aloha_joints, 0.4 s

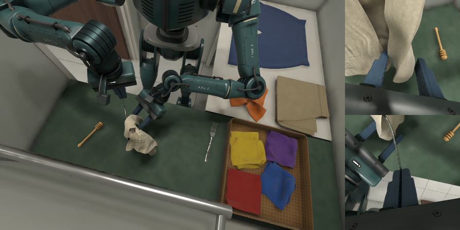R joints 95 30 -79 103 97 -102 52, 424 -88 1078, 0 0 -100, 39 -92 0, 1. L joints 53 26 -75 115 19 -61 49, 471 -52 950, 63 -52 -58, -64 -77 0, 42. Torso joints 421. Base. Camera 638 89 1530, -36 -2 -93, -17 99 5
[0.918, 0.452, -1.311, 2.013, 0.340, -1.071, 0.857, 0.38, 1.651, 0.519, -1.379, 1.805, 1.691, -1.778, 0.905, 0.01, 0.421, 0.000, 0.000, 0.000]

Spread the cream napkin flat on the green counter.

[0.913, 0.455, -1.309, 2.014, 0.335, -1.061, 0.860, 0.27, 1.651, 0.519, -1.378, 1.806, 1.690, -1.778, 0.905, 0.00, 0.421, 0.000, 0.000, 0.000]
